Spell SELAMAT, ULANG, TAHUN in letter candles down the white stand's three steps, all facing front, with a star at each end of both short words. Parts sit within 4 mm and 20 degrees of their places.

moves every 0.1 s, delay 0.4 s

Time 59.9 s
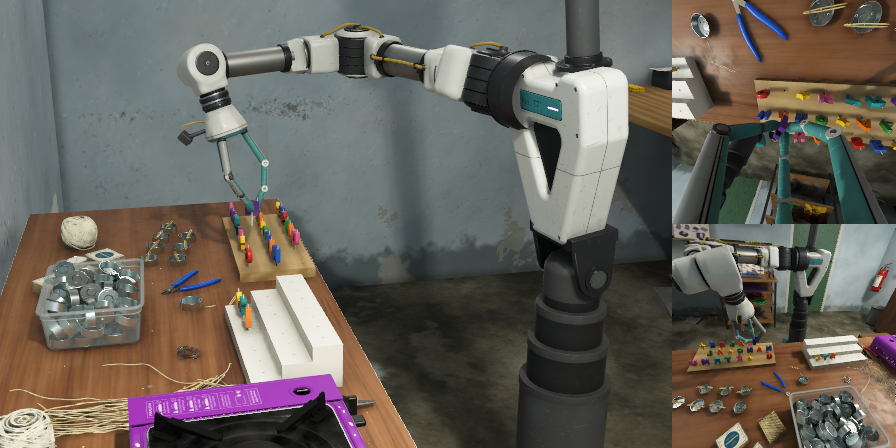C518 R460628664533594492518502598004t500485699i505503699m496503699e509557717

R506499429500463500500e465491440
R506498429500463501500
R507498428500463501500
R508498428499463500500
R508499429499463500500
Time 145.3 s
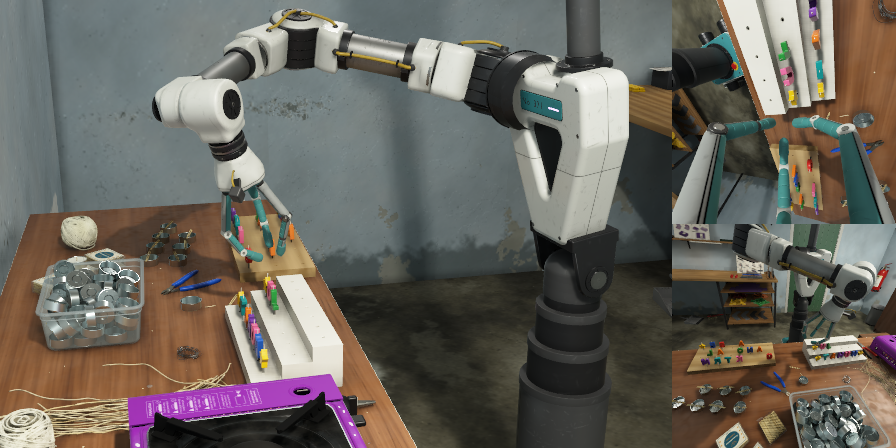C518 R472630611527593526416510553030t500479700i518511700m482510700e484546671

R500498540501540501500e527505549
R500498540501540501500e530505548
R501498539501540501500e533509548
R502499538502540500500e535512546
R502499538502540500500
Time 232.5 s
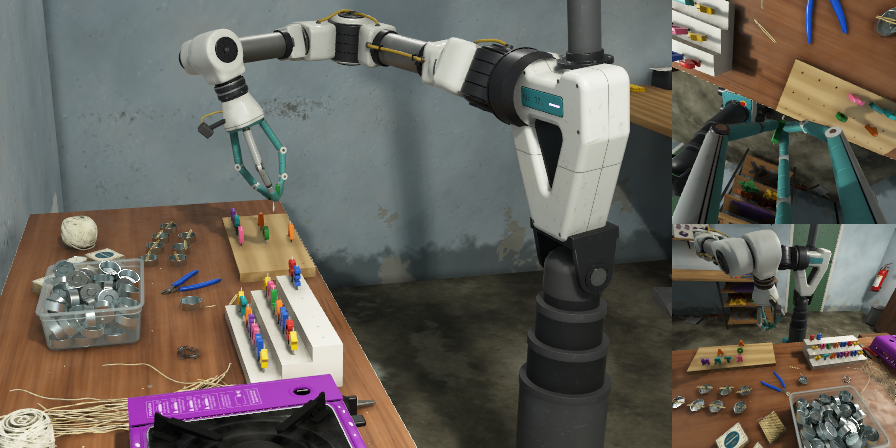C518 R472619654534594503486502599004t500484698i505502699m497502699e511551718

R518499427499458500500e468486430
R518499427500458500500
R519499428500458500500
R520501429500458500500
R520504429499458500500e488495428
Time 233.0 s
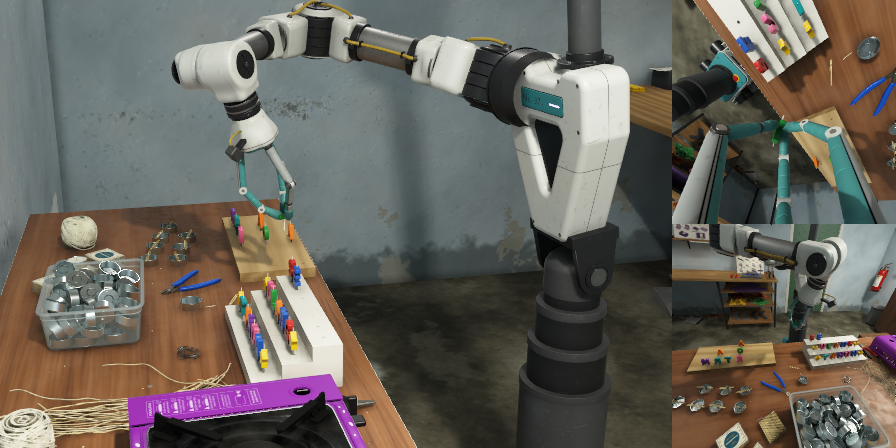C518 R478619621525594524426502567004t500484698i505502699m497502699e490542687

R518512438499459500500
R515522452499461500500
R511528470499467500500
R507527485499474500500
R504521494500483500500
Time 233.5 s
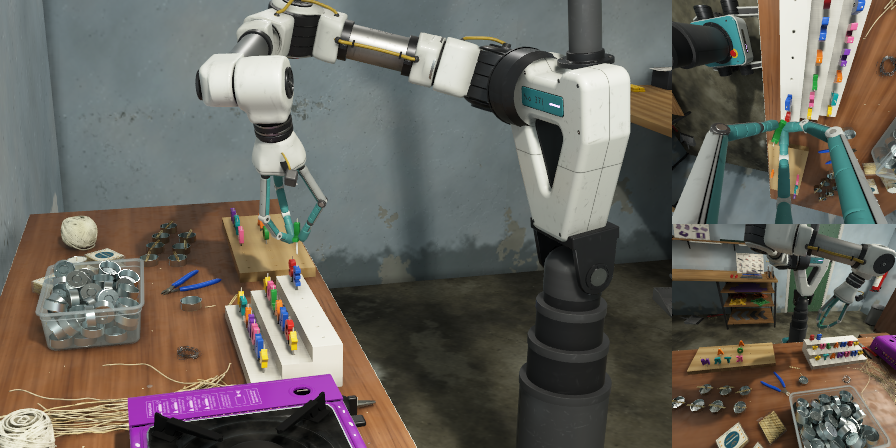C518 R484621592506594534401503512004t500484698i505502699m497502699e483539655

R502514498
R502507499
R501503500
hold
hold
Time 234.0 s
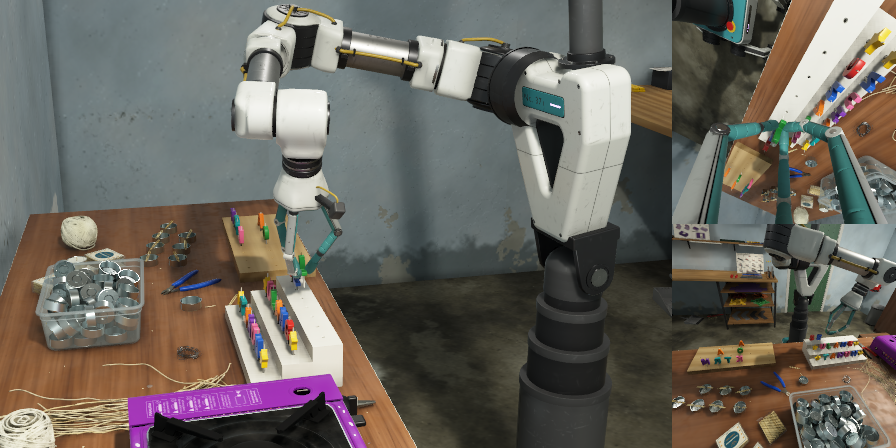C518 R486631584494594534403503476004t500484698i505502699m497502699e481543646

hold
hold
R502499499
hold
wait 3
R501500500
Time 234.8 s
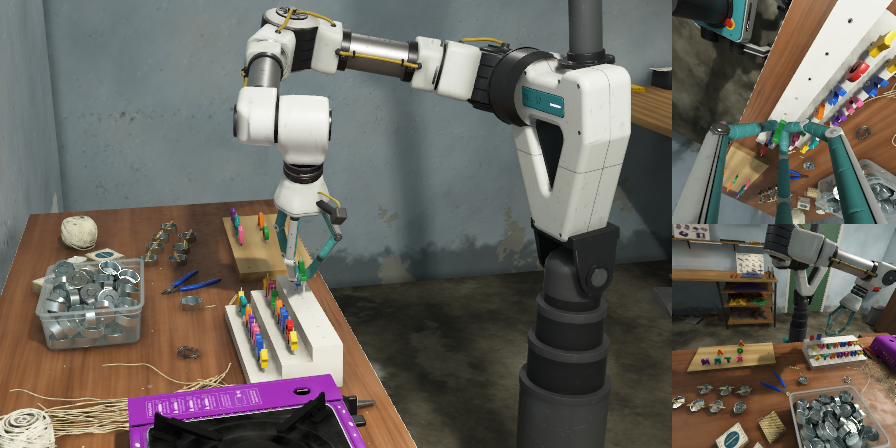C518 R486632584494594534403503476004t500484698i505502699m497502699e481543646

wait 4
R500500501500500502500
R500502502500500504500
R500504502500500505500
R500505501
R500506500
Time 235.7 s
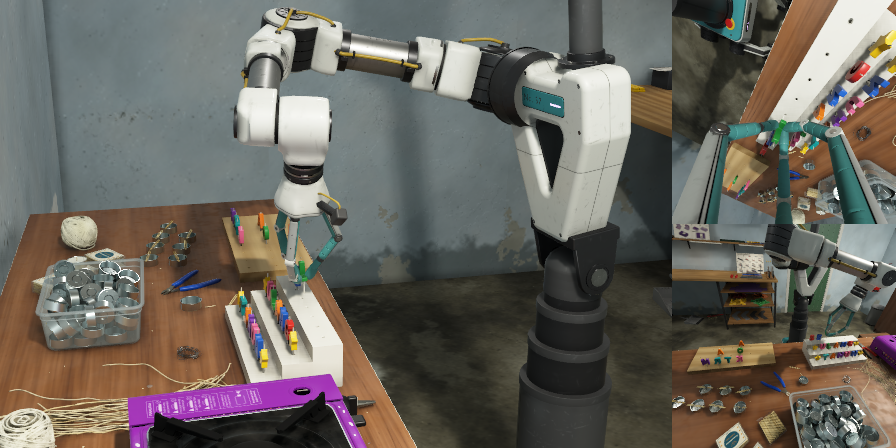C518 R486632584494594534403502476004t500484698i505502699m497502699e481544646

R501506499
R501506499
R501505499
R501505500
R501505500
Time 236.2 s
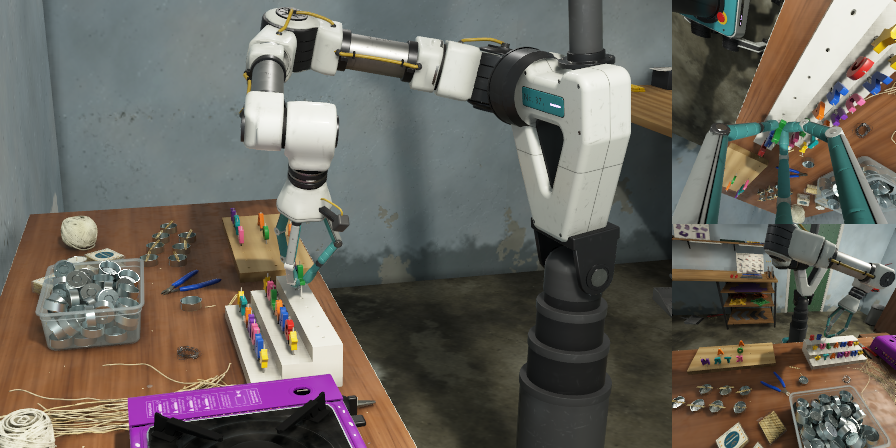C518 R485634585490593534403498476004t500484698i505502699m497502699e481544645

R501504500
hold
hold
hold
Rt500507498i490495496m512494495
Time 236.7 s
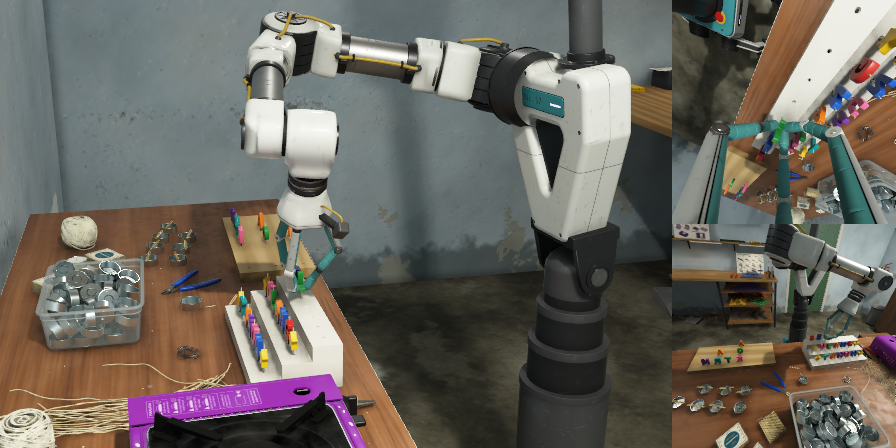C518 R485637585490593534403498476004t500484698i505502699m497502699e481545645

Rt500503499i496498498m504498498
Rt500499500i501500500m499500500
Rt500499500i501500500m499500500
Rt500498500i501501500m499501500
Rt500498500i502501500m498501500
Rt500495500i505503500m495503500
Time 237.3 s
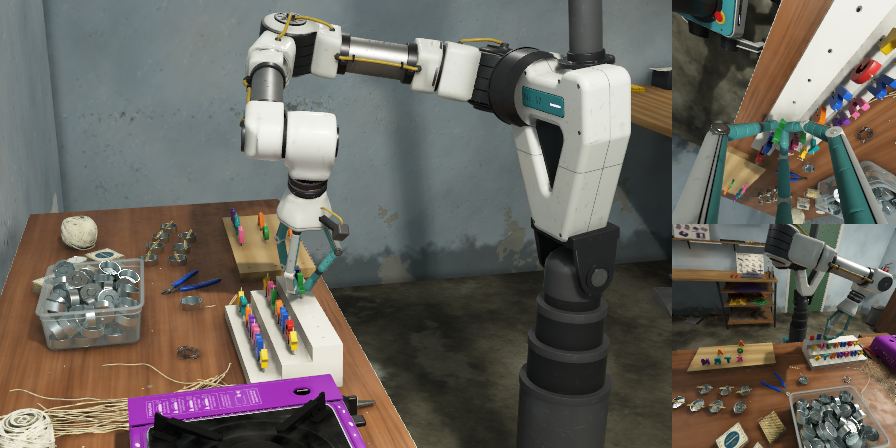C518 R485638585490593534403498476006t500483698i506502699m496503699e481546645

Rt500493501i511507500m488507500
Rt500495501m489506500
Rt500499500
Rt500502500
R502495499t500503500m499501500
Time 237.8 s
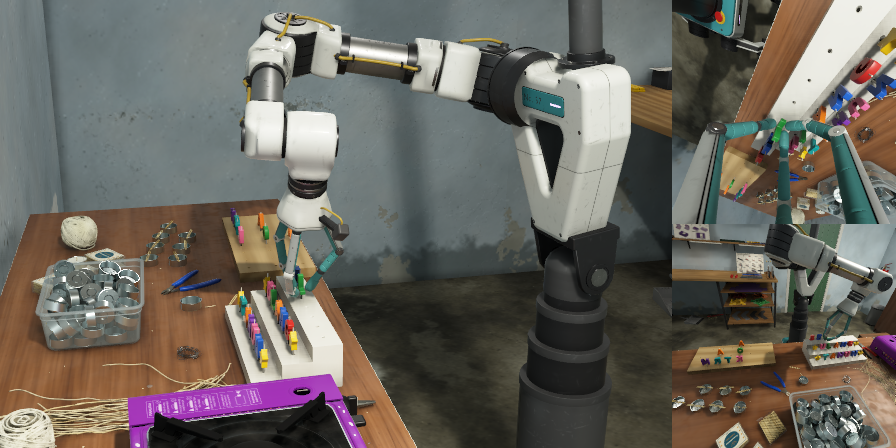C518 R485638585490593534403498476020t500477699i512506699m489506700e481546645

R502490499t500503500
R501480499
R501470501e503483506
R499463509500504500500e504481513
R499462519500510500500e504483524
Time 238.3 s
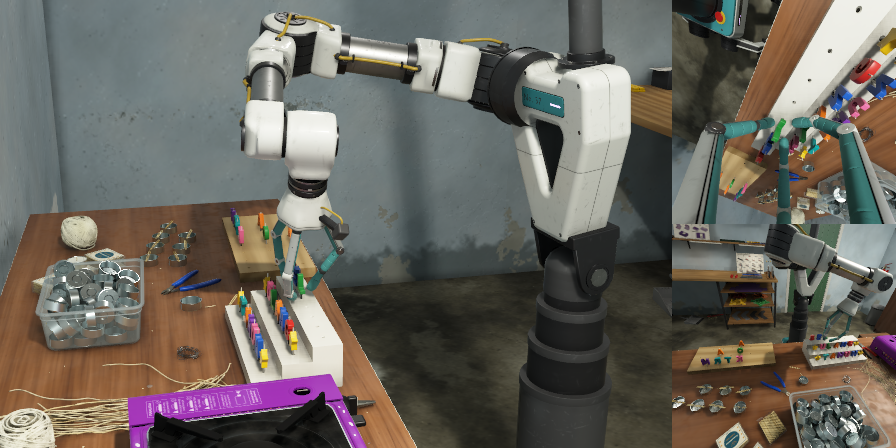C518 R486637585490593534403498476030t500478699i518510699m482511700e481545645

R496470531500520500500e504488535
R494480541500528500500
R493489547501535499500
R493494550500538499500
R494498551500539499500
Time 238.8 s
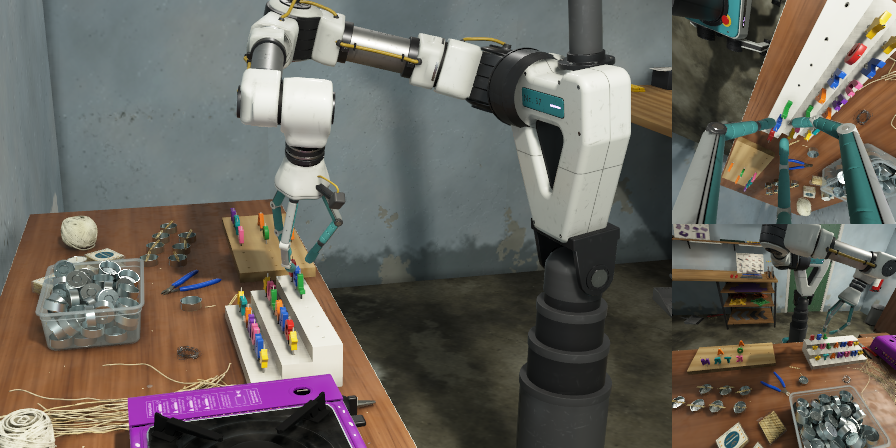C518 R485625589492594535402498482030t500479699i518510699m482511700e482539649

R494499552500539499500
R495499552500540499500e517510559
R495499552500540500500e521510559
R496499552500540500500e525510559
R496499552500539500500e528513558
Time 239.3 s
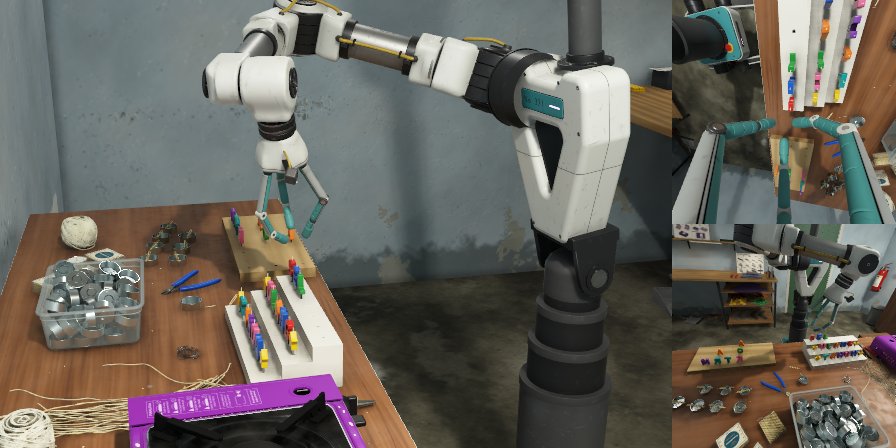C518 R483621609511594533406499533030t500479699i518510699m482511700e485539670

R497499552500539500500e532512557
R497499553500539500500
R498498553500539500500
R499498553500540500500
R499499552500540500500
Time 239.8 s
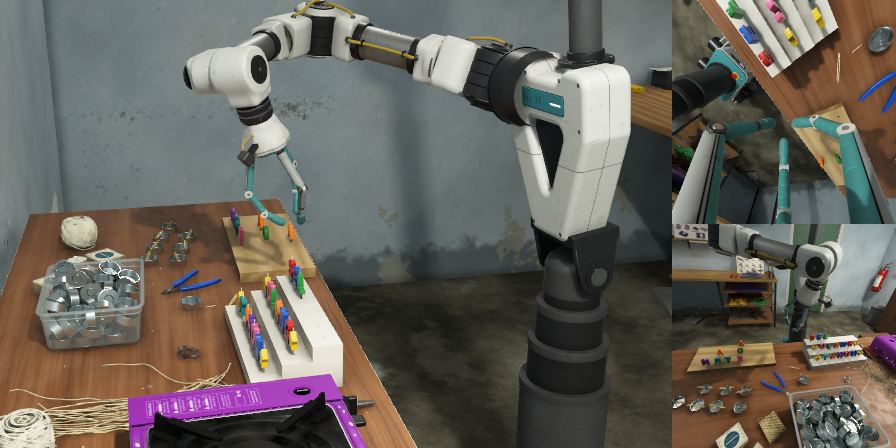C518 R482621633529594519445501583030t500479699i518510699m482511700e497545700

R499499551500539500500
R500499551500539500500
R500499551500539500500
R501499551500540500500
R501500550500540500500
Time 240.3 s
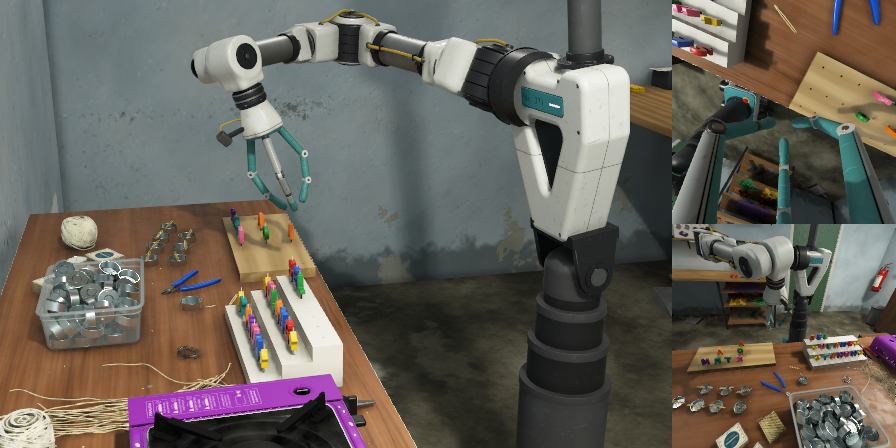C518 R481621654535594499500501600030t500479699i518510699m482511700e515553722

R501502549501539500500
R501506548501539501500
R502513545501539501500e547526516
R503520541500539501500
R503529532500538500500
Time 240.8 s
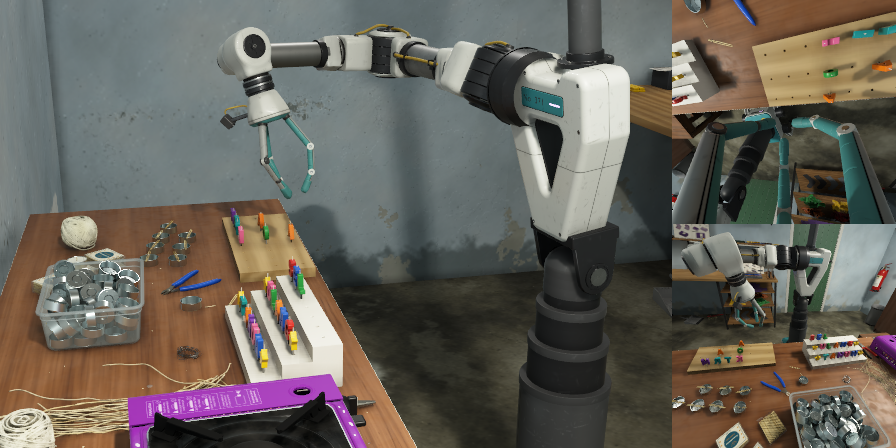C518 R480621675528594479556502583030t500479699i518510699m482511700e536562736

R503535522500535500500
R503534512501528500500
R503527505501521501500
R503518501501513501500
R502511499e506507500
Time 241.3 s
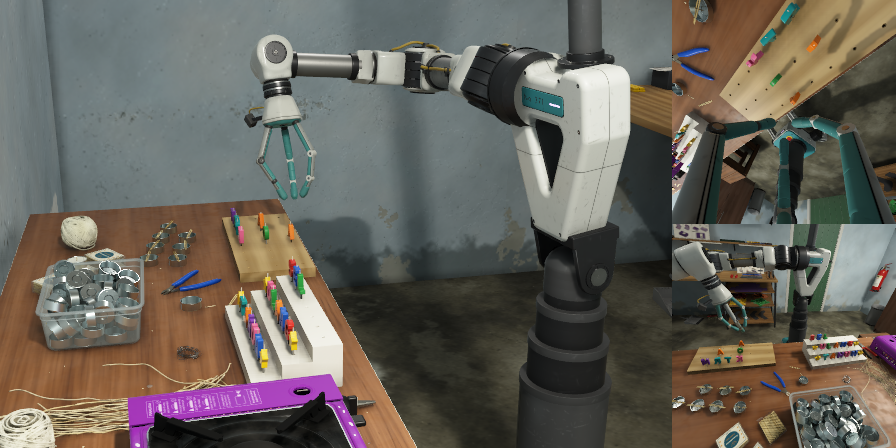C518 R479629689514594468589502545030t500479699i518510699m482511700e552571741

Re503504500
R501502499
hold
hold
hold
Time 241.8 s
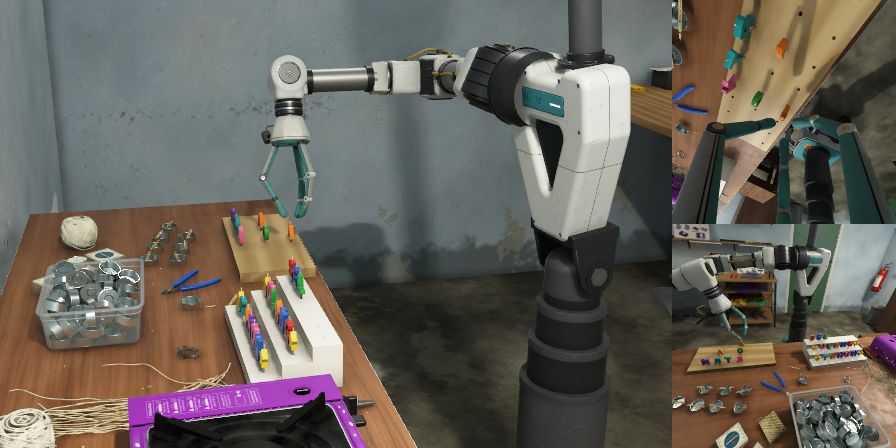C518 R479640691505594466598502521030t500479699i518510699m482511700e561575742

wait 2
R501510499500497500500t500504500i496498500m504497500
R501521499500495500500
R501526500t500504500i496498500m505497500
R501522500t500504500i496498500m505498500
R501513500t500504500i496498500m505498500
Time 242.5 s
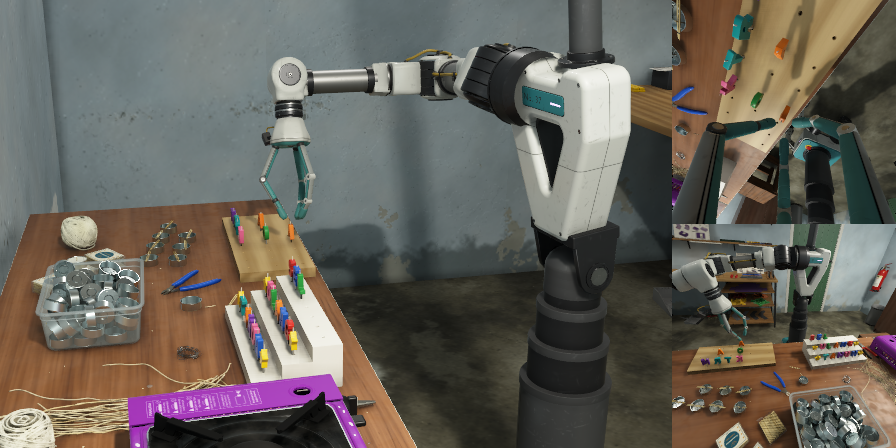C518 R479641691505594466597503522028t500480699i517510699m483510700e561575742

Rt500504500i496498500m505497500
Rt500499500i496498500m504497500
Ri496498500m505497500
Ri496498500m500500499
Ri496498500
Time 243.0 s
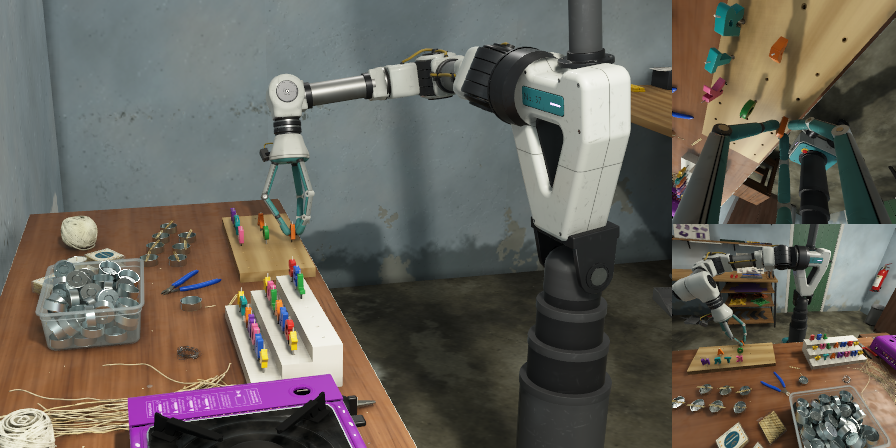C518 R479649692507594467597502526014t500485699i511506699m490506700e560574742

Ri496497500m498501500
Ri496497500
Rt500503499i497498498m503498499
Rt500508498i493495496m508495497
Rt500511496i488492493m513492494
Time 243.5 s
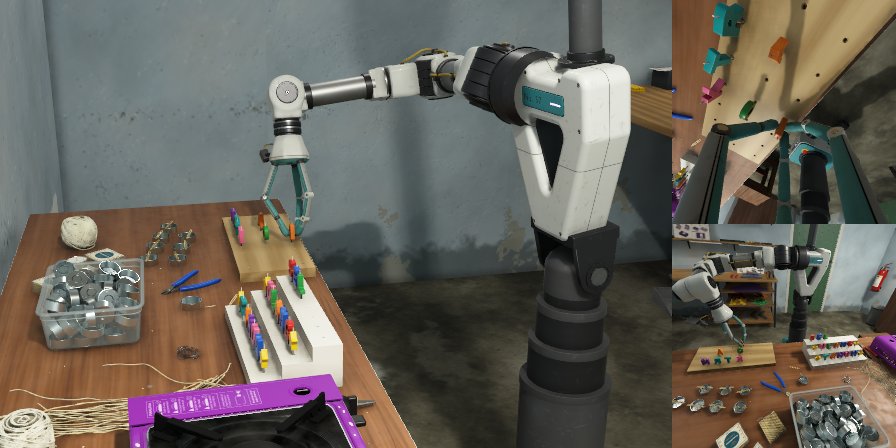C518 R479649692507594467597502526010t500484700i506504700m492505699e560574742

Rt500511496i488492494
R502496499m512493495
R502491499t500510497e501503500
R502481498e501503500
R501469495e500501500
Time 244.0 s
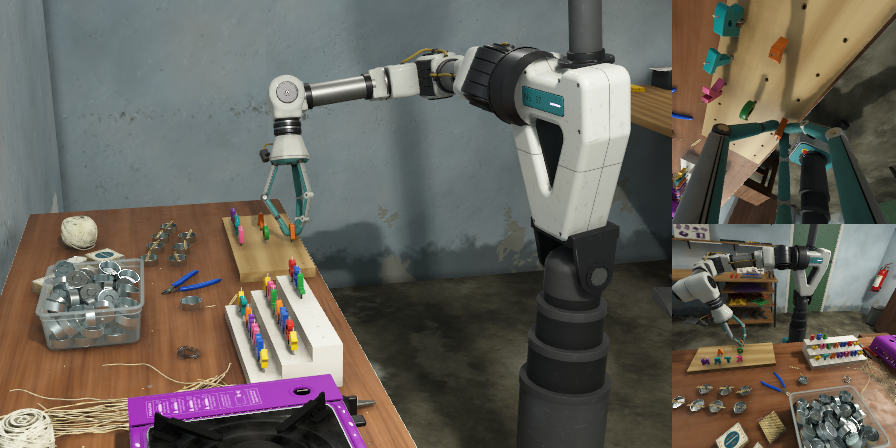C518 R479649692507594467597502526004t500486699i503503698m494503698e560574742

R502459489500497500500e494499499
R502453481500492500500
R502454472500483500500
R502459464500473499500
R502465457500465499500
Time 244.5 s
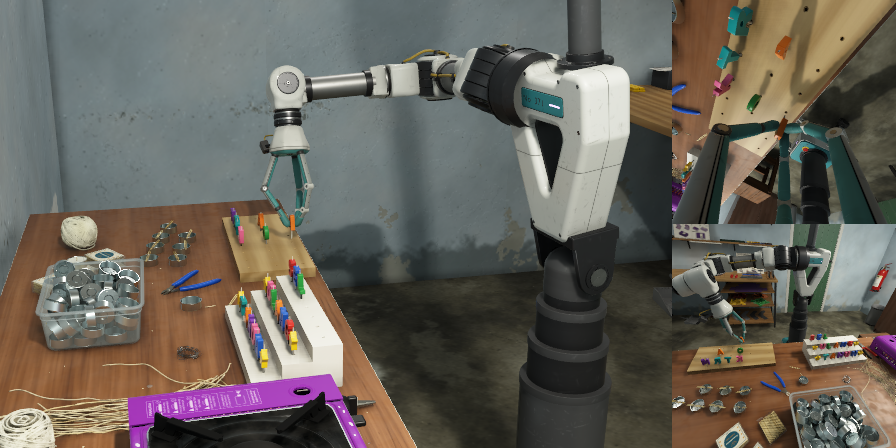C518 R480641690506594467597503526004t500486698i503503698m495504698e560575742

R502471451500461500500
R503478447500459500500
R503484444499458500500
R503488442499458499500
R503491441499458500500e443472467
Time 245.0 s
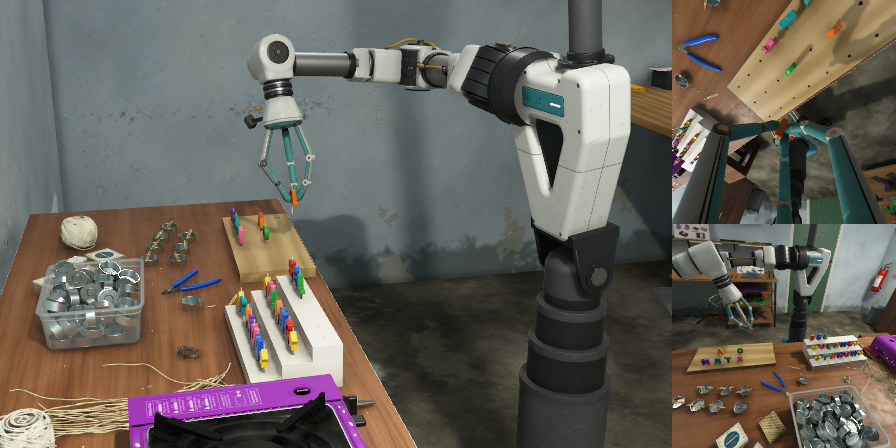C518 R481624676519594472580502560004t500486698i503503698m495504698e545567739

R504494440499458500500e444473461
R505496440499458500500e445473456
R505498439500458500500e448476449
R505499439500458500500e448478444
R506499439500458500500e452482440
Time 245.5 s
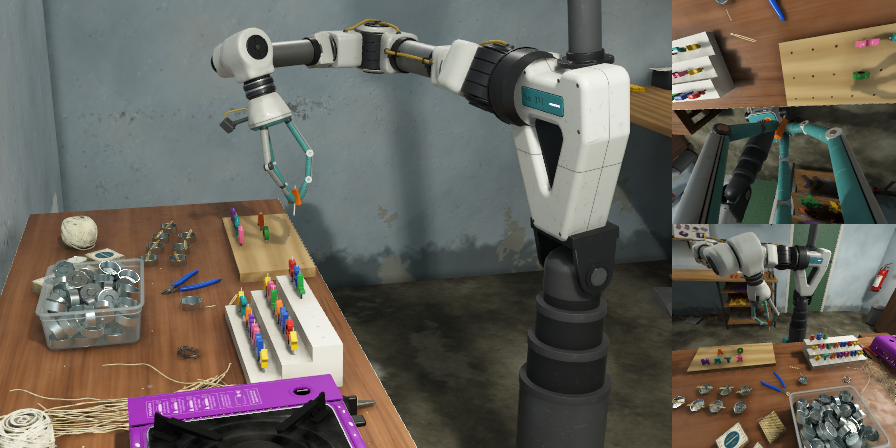C518 R482620653532594488529503596004t500486698i503503698m495504698e520554726

R506498439499458500500e457484438
R507499438499458500500e461486434
R508499438499458500500
R508499438499458501500
R509499438499458501500
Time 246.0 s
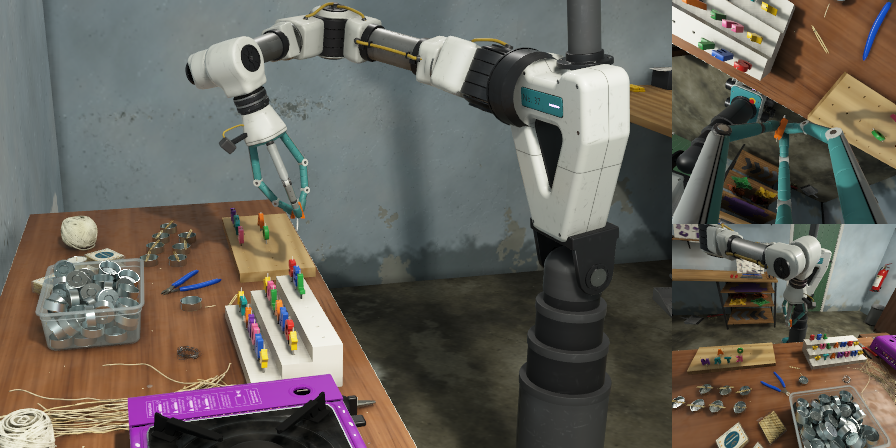C518 R483619631534594507474502596004t500486698i503503698m495504698e502546707

R509499438499458500500e481492429
R510499439500458500500
R510499439500458500500i488493495m511493495
R511501440500458501500
R511507445499459500500
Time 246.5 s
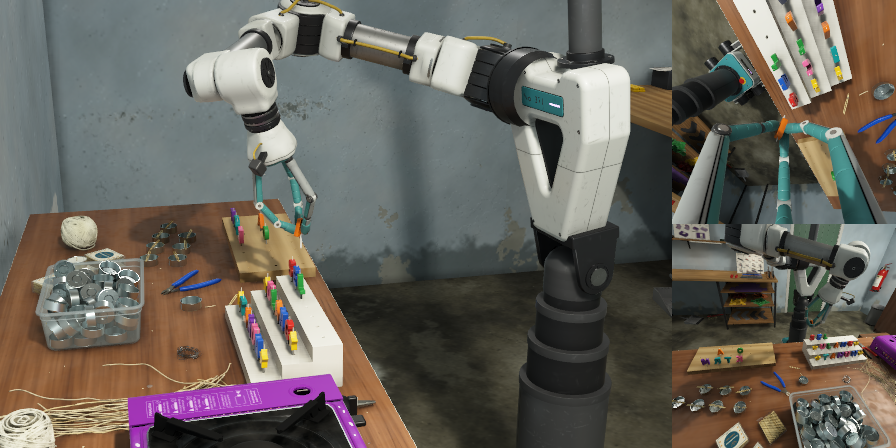C518 R486620603522594526418503558004t500486698i503503698m495504698e485540671

R510517454499461500500
R508523467499466500500e500508465
R506525482499474501500e500507480
R504520493500483501500
R502513498
